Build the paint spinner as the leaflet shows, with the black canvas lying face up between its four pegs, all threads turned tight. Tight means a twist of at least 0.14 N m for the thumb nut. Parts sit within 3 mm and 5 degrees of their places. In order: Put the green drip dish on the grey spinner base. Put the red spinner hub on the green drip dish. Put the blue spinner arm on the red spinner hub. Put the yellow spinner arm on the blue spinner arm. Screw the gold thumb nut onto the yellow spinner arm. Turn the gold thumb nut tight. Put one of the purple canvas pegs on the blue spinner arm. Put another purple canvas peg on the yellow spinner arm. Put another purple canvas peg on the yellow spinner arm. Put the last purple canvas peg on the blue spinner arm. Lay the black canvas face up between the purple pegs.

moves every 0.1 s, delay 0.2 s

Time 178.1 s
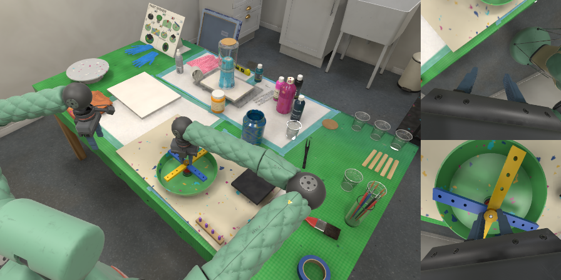C546 R469740441500600500598500478027e569681365 L388692428501600500501500400057e268675426

R500498499501519500500
R500499499500493500500
hold
hold
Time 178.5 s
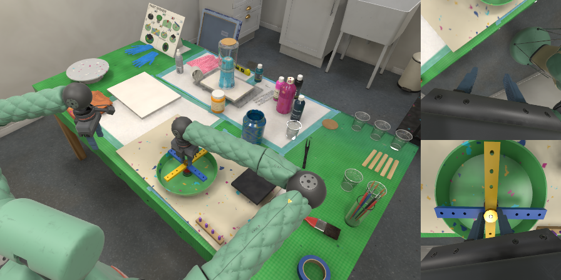C546 R469740441500600500586500449028e569680365 L388692428501600500501500400057e268675426

hold
hold
R500499499500499500515
hold
hold
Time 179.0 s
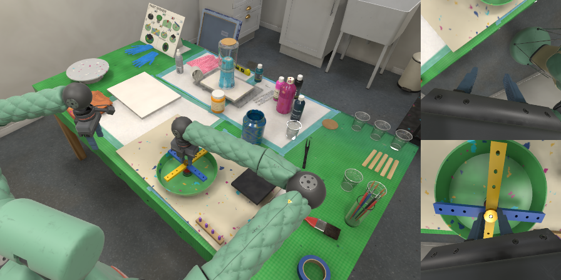C546 R469740441500600500590500457032e569680365 L388692428501600500501500400057e268675426

hold
R501496498
R501491498
R501485497
R502480493500498501500e500491497
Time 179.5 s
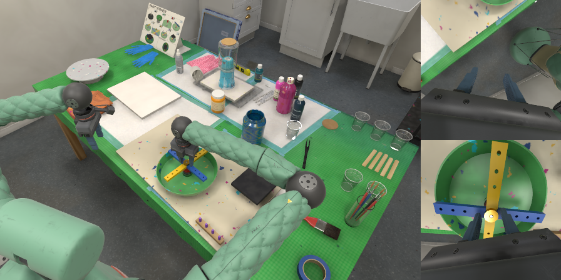C546 R469740441500600500591500457042e569680365 L388692428501600500501500400057e268675426

R504481486500497501497e505493492
R508489475500495500500e511501487
R511499465500492500500e517504480
R513506456500490500497
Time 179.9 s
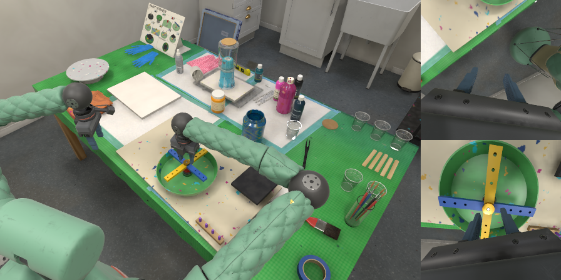C546 R470733437500600500592500460042e572677360 L388692428501600500501500400057e268675426

R515509451500490500500
R515511449500489500500
R515511450499489500496
R515511450499489500500
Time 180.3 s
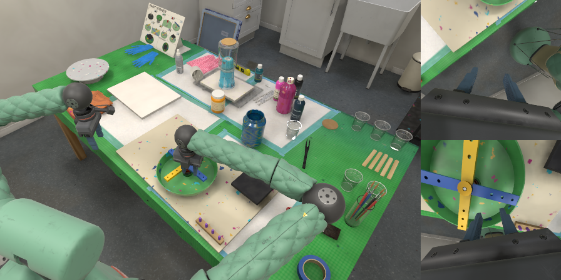C546 R476736418500600501597500475038e582680347 L388692428501600500501500400057e268675426

R514510452500489500500e519510466
R513510454500490500500e517507466
R512510459499491500500
R510512467499493500500
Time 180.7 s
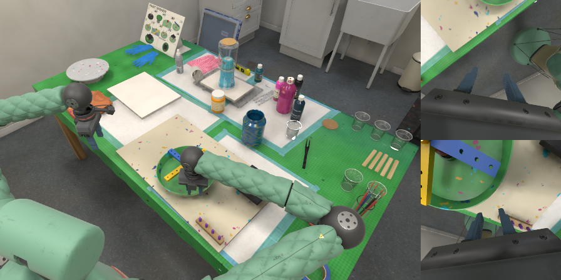C546 R482741397500600501600500491034e591683330 L388692428501600500501500400057e268675426

R507514476499495500497
R504517485500497500500
R502515494
R501510498
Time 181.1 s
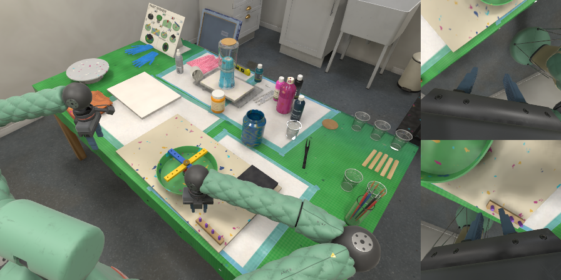C546 R485747384500600500600500501033e595688322 L388692428501600500501500400057e268675426

R500506499
hold
hold
hold
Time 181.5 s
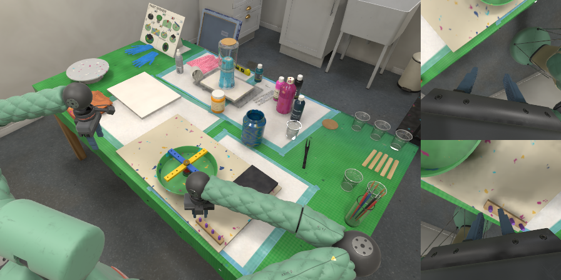C546 R486752383500600500600500501031e595690322 L388692428501600500501500400057e268675426

hold
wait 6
R500505499500500500497
R499511498499500500494
R499516498
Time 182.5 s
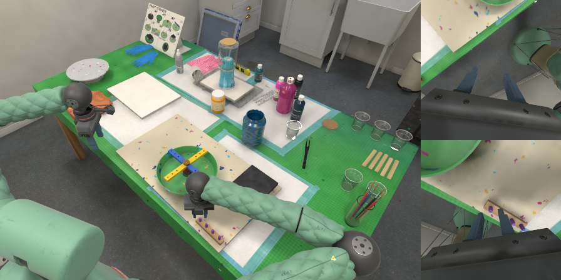C546 R485752383500600500600500501031e595691322 L388692428501600500501500400057e268675426

R500517498500500500497
R500513499
R500507499
R500503499
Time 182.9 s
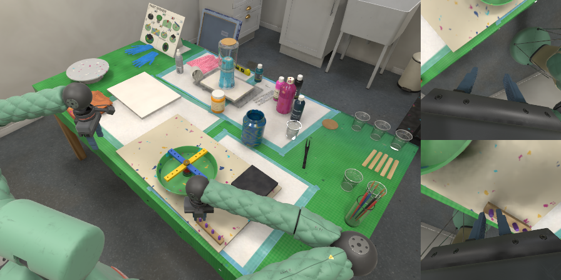C546 R485759383500600499600500501024e595695323 L388692428501600500501500400057e268675426

hold
hold
R501499499500500500476
Re499498501
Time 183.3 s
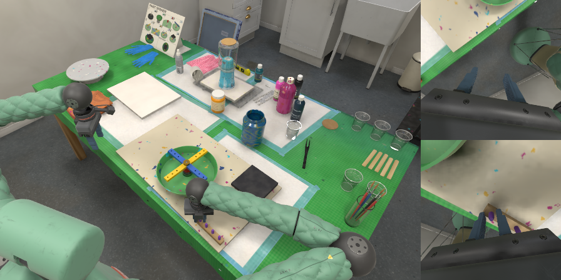C546 R485761383500600499600500501024e595696323 L388692428501600500501500400057e268675426

hold
hold
R500498499
hold
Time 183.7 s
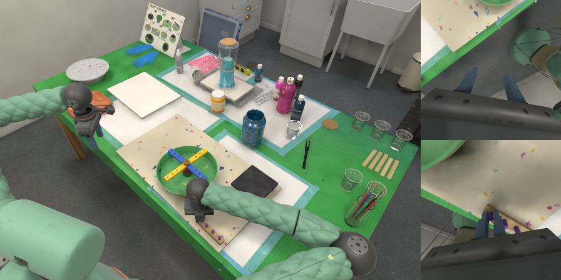C546 R485761383500600499600500501011e595695323 L388692428501600500501500400057e268675426

hold
hold
R500494499
R500487499501500500500
R500478499
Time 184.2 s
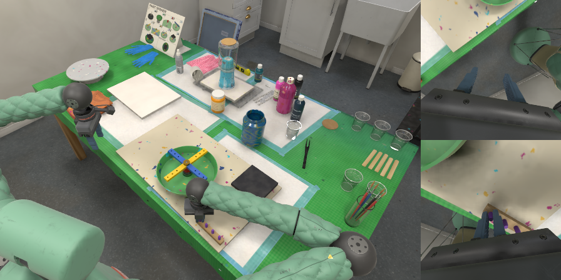C546 R485760383500600499600500501011e595695323 L388692428501600500501500400057e268675426

R499473501
R496474509500502500500
R492478518500503500500
R487482530500505500500e486487531
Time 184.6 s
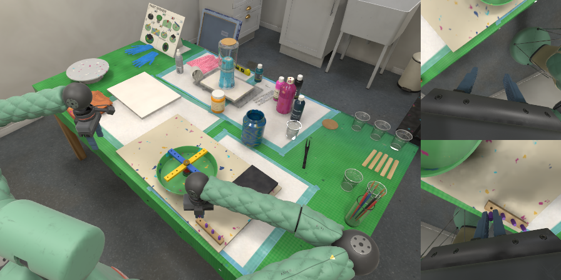C546 R485751384500600500600500501011e595691323 L388692428501600500501500400057e268675426

R482484542500507500500
R479484547500508500500
R478485548501508500500
R479485547501508501500
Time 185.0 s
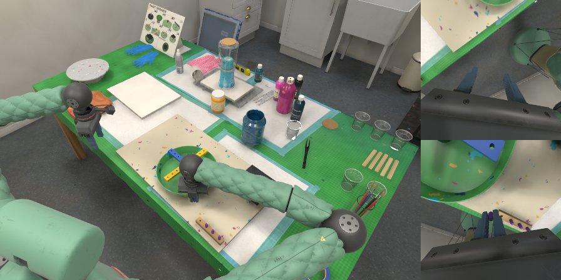C546 R477743402500600499600500491011e586684340 L388692428500600500501500400057e268675426

R479484547501508501500e473490539
R480484548501508500500
R479484548501508500500
R480485546501508500500
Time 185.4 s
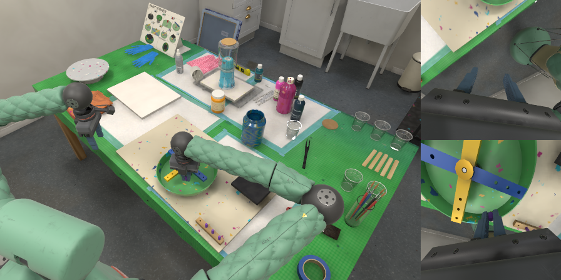C546 R468736424500600500598500478011e575679357 L388692428500600500501500400057e268675426

R480485546501507500500
R482486542501507500500
R484488537501506500500e473495526
R487492530501505500500
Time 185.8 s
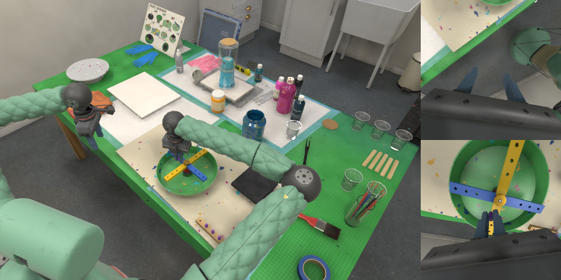C546 R459731444500600500595500468011e562676371 L388692428501600500501500400057e268675426

R490498523501504500500
R495508514501503500500
R497515507
R500513502
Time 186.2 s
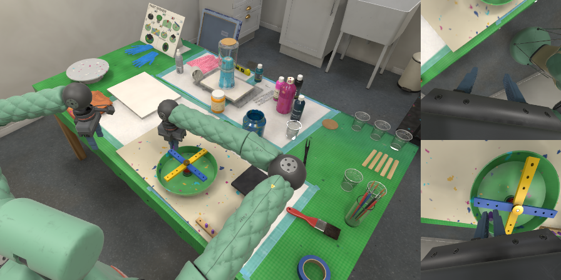C546 R454730455500600500592500462011e555675378 L388692428501600500501500400057e268674426

R500508499
hold
hold
hold
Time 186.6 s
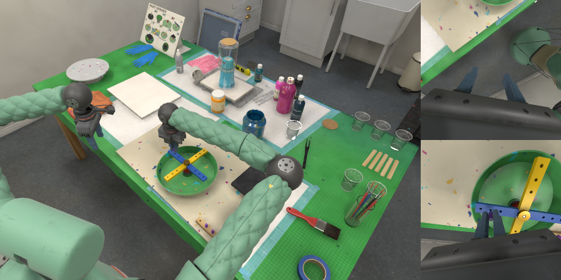C546 R454735456500600500592500461011e555678379 L388692428501600500501500400057e268674426

R501499499
hold
hold
hold
hold
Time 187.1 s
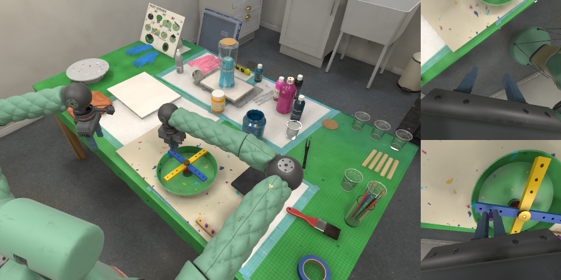C546 R454735456500600500592500461011e555678379 L388692428501600500501500400057e268674426

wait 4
R501500498
R500502498
R500503499499500500500
R500503499
R500504499
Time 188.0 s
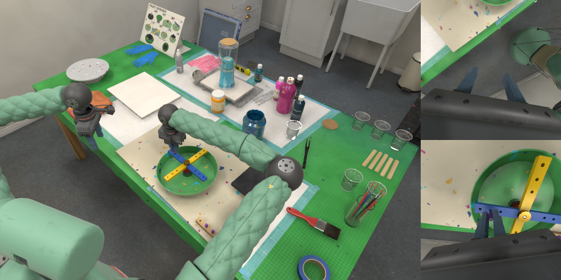C546 R454736456500600500592500461011e555678379 L388692428501600500501500400057e268674426

R500504498
R500504498
R501504499
R501503499
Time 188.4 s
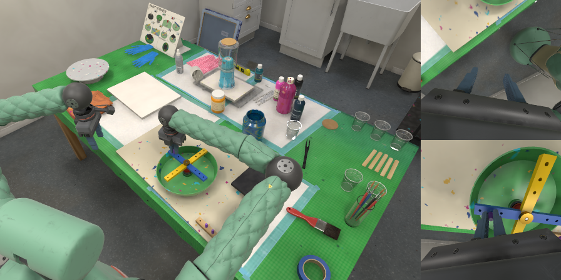C546 R454738456500600500592500461011e555679379 L388692428501600500501500400057e268674426

hold
hold
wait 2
R500498498500500500516
Re498500502
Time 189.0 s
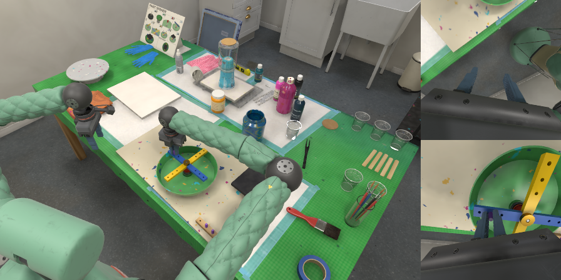C546 R454740456500600499592500461011e555680380 L388692428501600500501500400057e268674426

hold
hold
R501498499
R501493499
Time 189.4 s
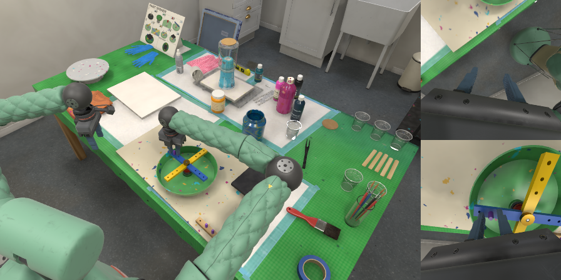C546 R454739455500600499592500461027e555679379 L388692428501600500501500400057e268674426

R501485499
R502475496501499500500
R503468492501498501500
R508473483501496501500
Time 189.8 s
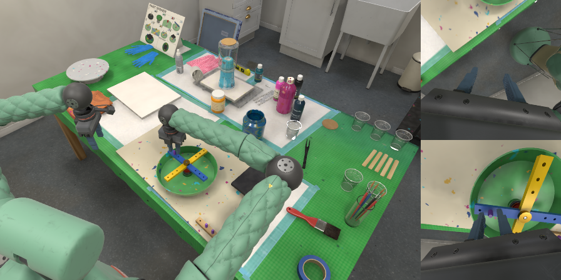C546 R454734455500600500592500462027e555677379 L388692428501600500501500400057e268674426

R514484473500493500500e515494484
R518497462500489500500
R522506454500486500503
R524511450500486500500
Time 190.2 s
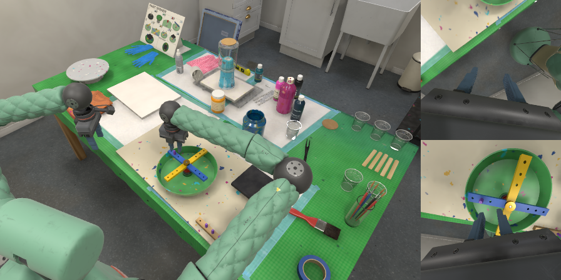C546 R458726447500600501595500470027e560674373 L388692428501600500501500400057e268674426

R523512450500486500500
R523512450499486500500e528511467
R523512451499486500500
R523512451499485500500
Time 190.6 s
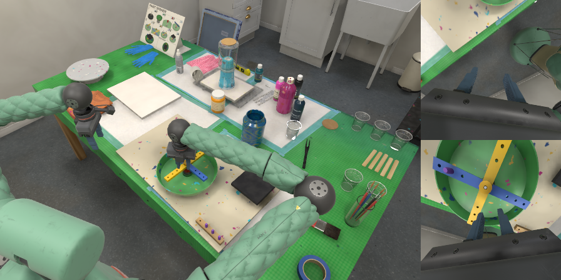C546 R470732423499600501600501493030e576678355 L388692428501600500501500400057e268675426

R524513450499485500500
R524512450500486499500
R524512450500486499500e524513456
R522511453499487500500e521511456
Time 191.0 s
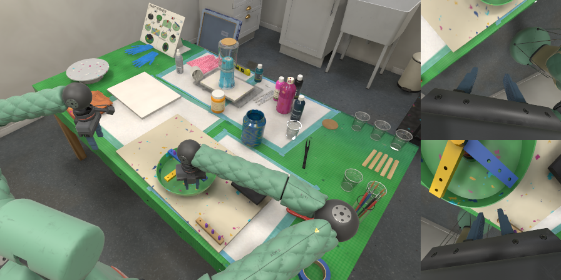C546 R478737404499600501599501513030e585683342 L388692428501600500501500400057e268675426

R521511455499487500503e519511455
R519512461500489500500
R515513469500491500500
R509517480499494500500
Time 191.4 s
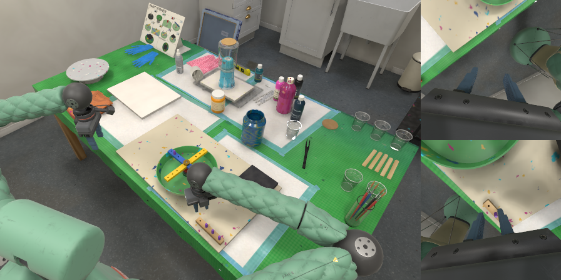C546 R488743384500600501595500533033e595687321 L388692428501600500501500400057e268675426

R504518490
R502514496
R500508499
R499503499
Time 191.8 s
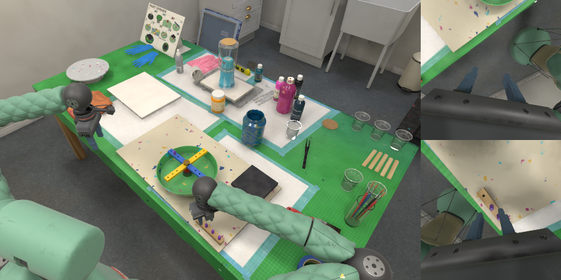C546 R491750377499600500592500539033e598693311 L388692428501600500501500400057e268675426

R500500499
hold
hold
hold
hold
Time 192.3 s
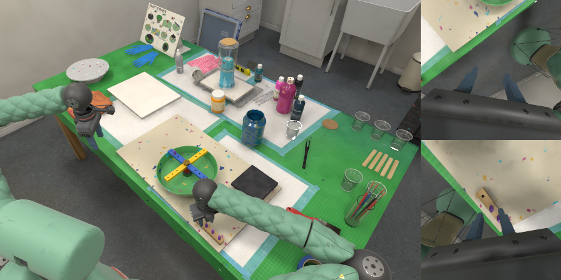C546 R491752376499600500592500539033e599694310 L388692428501600500501500400057e268675426

R499499500
hold
R499499499
hold
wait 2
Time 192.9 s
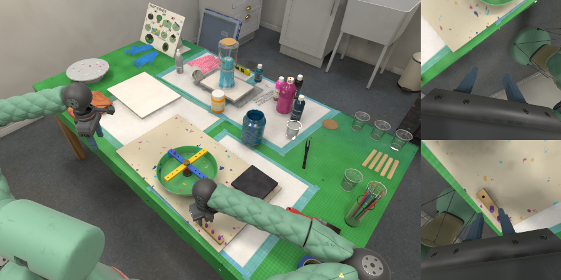C546 R491752377499600500592500539033e598694311 L388692428501600500501500400057e268675426

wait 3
R501504499500499500496
R502510499500499499492
R502515499
R501517499500500500496
R500513499
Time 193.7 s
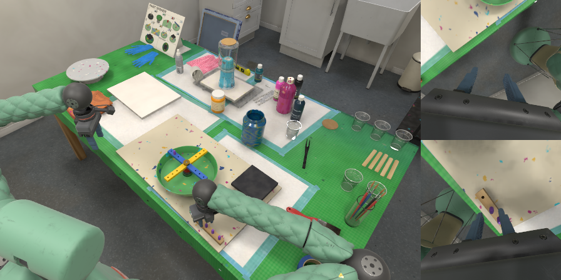C546 R491754377500600500592500540028e598695311 L388692428501600500501500400057e268675426

R500508499e501502501
hold
hold
hold
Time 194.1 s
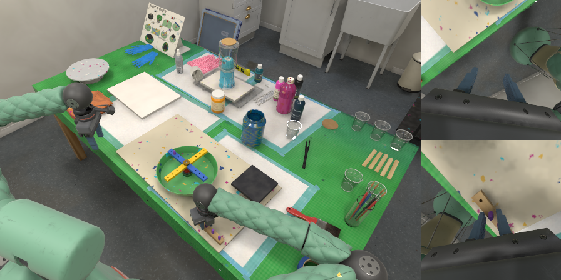C546 R492760377500600500592500540024e599698311 L388692428500600500501500400057e268674426

R500499500500500500476
hold
R500499499
hold
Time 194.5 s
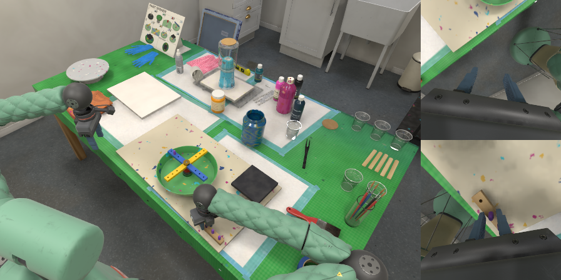C546 R492761377500600500592500540017e599698311 L388692428501600500501500400057e268674426

hold
hold
R500493499
R500487499501500500500
R500479499
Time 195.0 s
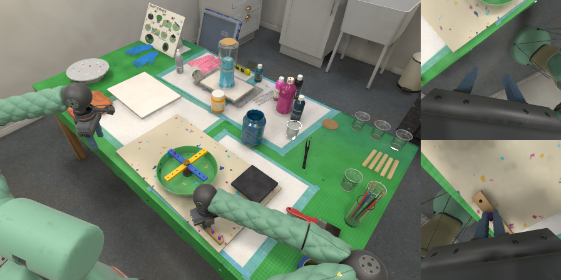C546 R492760377500600500592500540011e599697311 L388692428501600500501500400057e268674426

R500473499
R499469504
R498467510
R497472523e493484520
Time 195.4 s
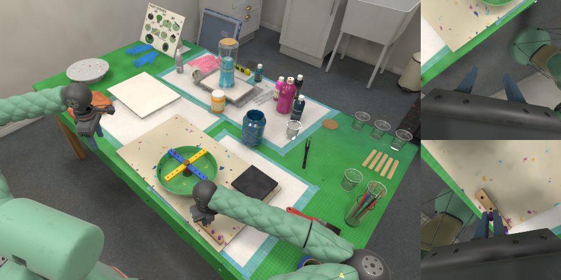C546 R492751377500600501592500540011e598693311 L388692428501600500501500400057e268674426

R496480536
R495485545
R494487548
R494486549e484493538
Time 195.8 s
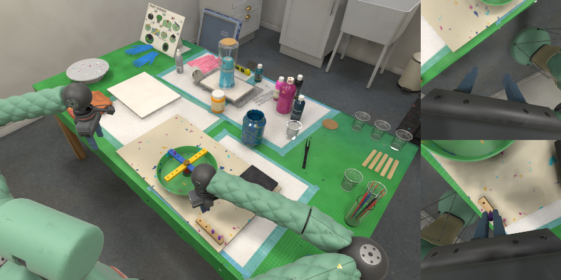C546 R490741387500600500592500540011e596687319 L388692428500600500501500400057e268674426

R494486549e483492537
R494485549e481493537
R495486549
R495486550
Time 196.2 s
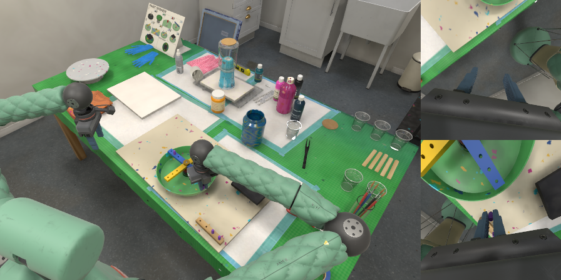C546 R488736409500600500592500540011e589684334 L388692428500600500501500400057e268674426

R494487549
R494487547e478494533
R495487545
R496488541
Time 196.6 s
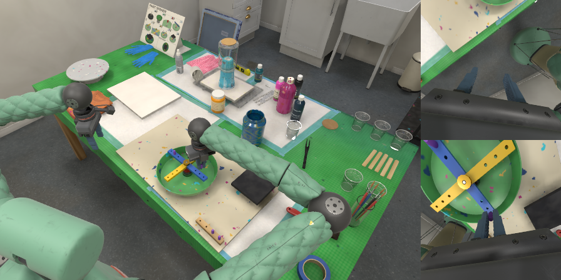C546 R485730434500600500592500540011e579680353 L388692428501600500501500400057e268674426

R497493534
R497502527
R498512519
R499517511
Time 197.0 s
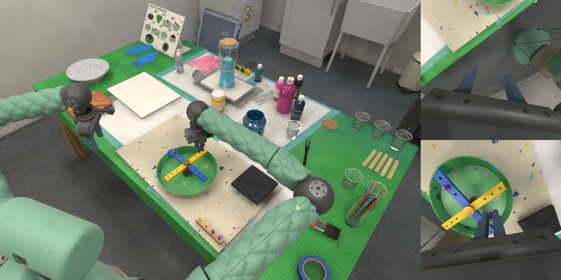C546 R483726450500600500592500540011e573679361 L388692428501600500501500400057e268674426

R501516503
R501512499e498507504
R500507498
R500502499
